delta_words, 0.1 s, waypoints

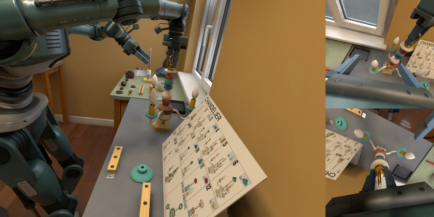R 58 147 793, 0 100 -1, -60 0 80, 24. L -61 156 898, 83 56 2, 2 1 -100, 110. Base. Camera 483, 5 42 91, 99 -12 0

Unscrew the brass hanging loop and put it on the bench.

R left 1 ccw 28 close 24 L near 1 tipaway 0 B500500500
